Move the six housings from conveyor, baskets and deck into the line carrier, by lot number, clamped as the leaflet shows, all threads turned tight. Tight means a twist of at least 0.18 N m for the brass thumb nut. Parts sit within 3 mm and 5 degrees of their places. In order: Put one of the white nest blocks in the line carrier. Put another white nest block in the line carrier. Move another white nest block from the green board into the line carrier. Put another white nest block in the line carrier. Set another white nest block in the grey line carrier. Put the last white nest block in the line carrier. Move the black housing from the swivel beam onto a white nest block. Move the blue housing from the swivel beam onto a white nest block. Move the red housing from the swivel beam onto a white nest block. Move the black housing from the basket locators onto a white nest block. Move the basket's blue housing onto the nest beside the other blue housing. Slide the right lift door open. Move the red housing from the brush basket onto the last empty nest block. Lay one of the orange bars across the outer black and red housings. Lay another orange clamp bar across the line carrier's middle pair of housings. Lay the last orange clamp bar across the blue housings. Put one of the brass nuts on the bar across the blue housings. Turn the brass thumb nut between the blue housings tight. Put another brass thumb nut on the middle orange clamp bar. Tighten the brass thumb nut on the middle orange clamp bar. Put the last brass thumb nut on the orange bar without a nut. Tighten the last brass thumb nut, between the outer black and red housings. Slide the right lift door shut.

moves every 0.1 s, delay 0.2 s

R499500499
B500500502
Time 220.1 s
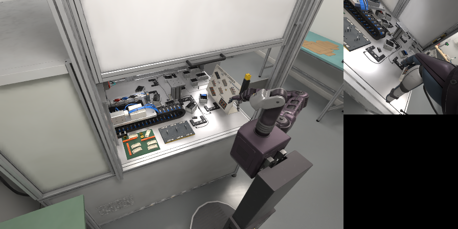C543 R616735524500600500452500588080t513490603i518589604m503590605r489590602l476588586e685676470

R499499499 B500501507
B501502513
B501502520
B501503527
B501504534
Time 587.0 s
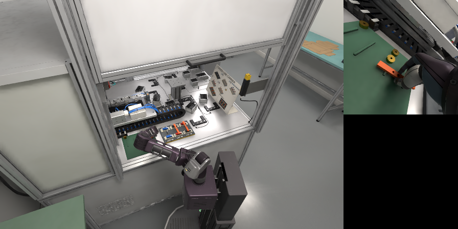C543 R453804506493600497464500593002t513528604i513550605m505537560r492533553l483533548e458724431

R513482502500514500500m500500497r500500498l500500498e509480499
R515488503500517500500e509483503
R516493504500518500500m500500498r500500498l500501498e509485505
R517495504500519500500m500500498e511483508
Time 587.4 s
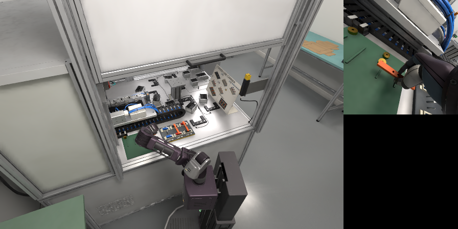C543 R457796507493600498480500598002t513528604i513550605m506537556r492533550l482533546e462713431

R518496504500519500500e517479514
R519496504500520500500m500500498r500501499l500501499e536464533
R517495504500519500500e555458549
R516494504500518500500e551469544
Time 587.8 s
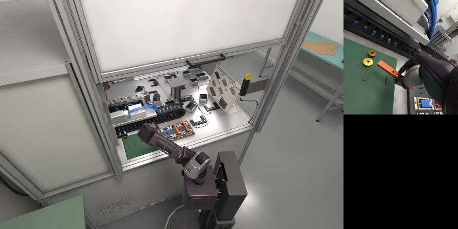C543 R463794509493600500503500600002t513529604i513550605m506537554r492533549l482534544e466708434

R516494504500518500500e534485529
R516495503500519499500m500501499r499501499l500501499e520494517
R516495502500519499500e514497513
R517496503500519499500e511499511
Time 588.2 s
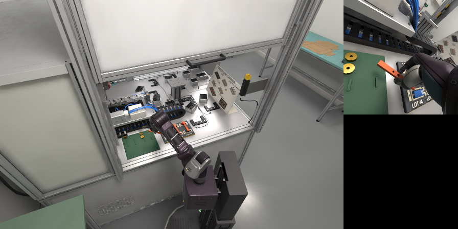C543 R470792511492600502532500595002t513529604i513550605m506537553r492534548l482535544e485695450

R518495504500519500500e510499510
R517495504500519500500e508501510
R516495504500519500500e507501509
R516496504500519500500e507502509
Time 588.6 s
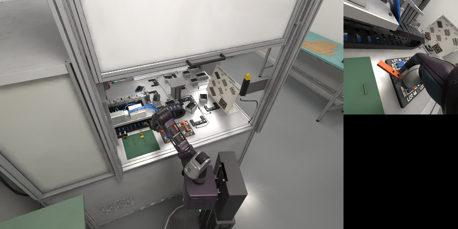C543 R477790513494600504556500583003t513529604i513550605m506538553r491535547l482535543e490694454

R516495504500519500500e507502509
R517495504500519499500e504503507
R517495504500519499500e501504506
R517495504500519500500
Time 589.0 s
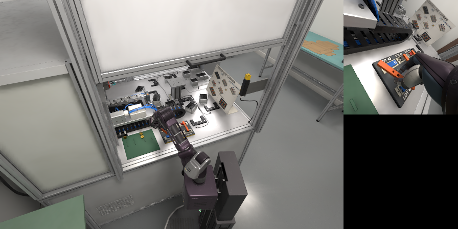C543 R484788515495600505576501565003t513529604i513550605m506538553r491535547l482535543e492695457

R516496503500519500500
R515499504500518500500
R512504503500514500500
R507511501
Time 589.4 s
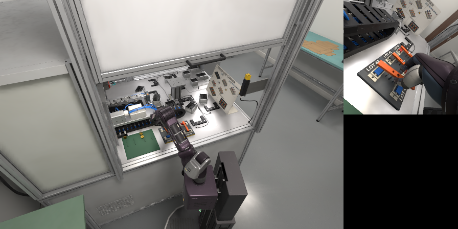C543 R490787516496600506590501543003t513529604i513550605m506538553r491535547l482535543e493696459

R503514500500502499500
R500510499
R500505499
hold
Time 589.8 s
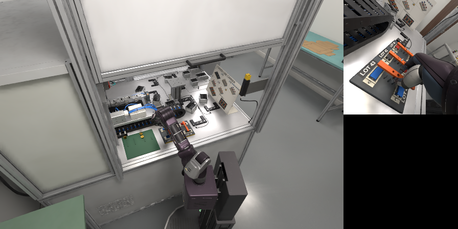C543 R492792517498600506593500537003t513529604i513550605m506538553r491535547l482535543e492700462

hold
R500500499
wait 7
R499500499501501500500
R499501499
R499503499501502500500
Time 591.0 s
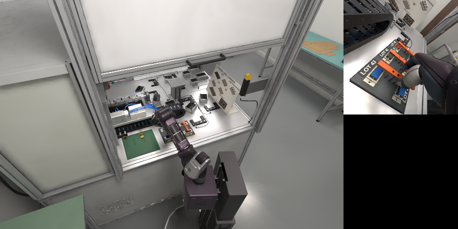C543 R492793517497600506593500537003t513529604i513550605m506538553r491535547l482535543e491700462

R500503499
R501502499
R501501499
R500501498
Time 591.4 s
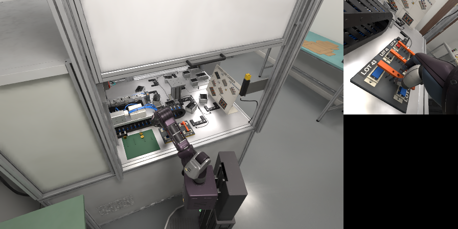C543 R491794517498600507594500535003t513529604i513550605m506538553r491535547l482535543e490701462

R500501499
R500501499
R500501499
R500502499
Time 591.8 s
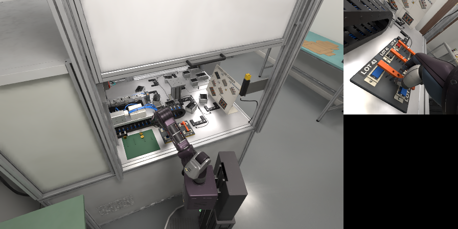C543 R491794517498600507594500535003t513529604i513550605m506538553r491535547l482535543e490702462

R501503499
R501504499
R500505499
R500505499
